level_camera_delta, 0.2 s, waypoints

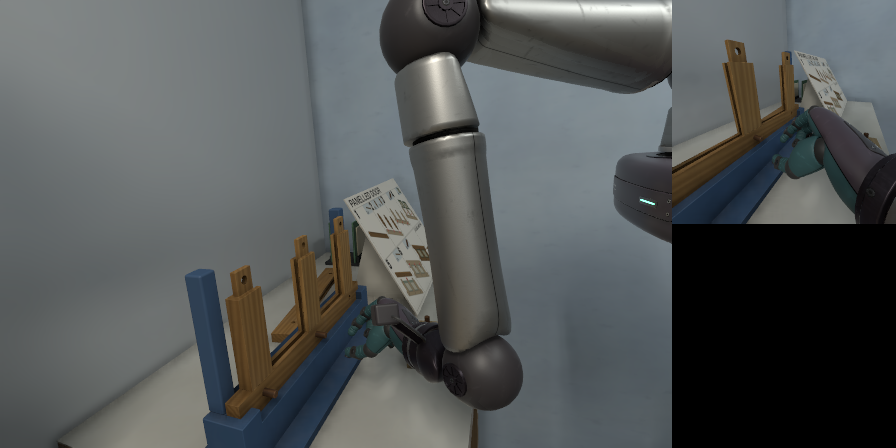R 0 298 521, -67 60 44, 19 -43 88, 11, tips 15 28 124, 15 65 125, 6 43 74, -10 40 66, -21 39 59. Base. Camera 377, -2 21 98, 100 9 0

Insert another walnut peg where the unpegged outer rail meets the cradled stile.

R516495509502490477501t500500500i500501501m500500500r500501500l500500500 B500500500
